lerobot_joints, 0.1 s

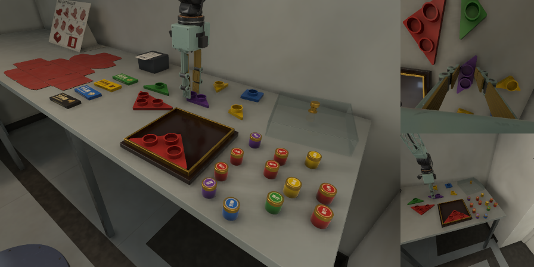R joints 14 51 93 0 36 73, 851 -206 862, 0 0 -100, 100 4 0, 51. Torso joints 155. Base. Camera 203 -745 1236, 65 50 -57, 61 -79 1
{"j1.pos": 14.1, "j2.pos": 51.2, "j3.pos": 92.7, "j4.pos": 0.1, "j5.pos": 36.2, "j6.pos": 73.4, "grip.pos": 29, "t1.pos": 154.7, "forward.pos": 0.0, "left.pos": 0.0, "turn_left.pos": 0.0}

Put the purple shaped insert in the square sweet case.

{"j1.pos": 14.1, "j2.pos": 51.3, "j3.pos": 93.0, "j4.pos": 0.1, "j5.pos": 35.8, "j6.pos": 73.4, "grip.pos": 29, "t1.pos": 154.8, "forward.pos": -0.2, "left.pos": 0.0, "turn_left.pos": 0.0}
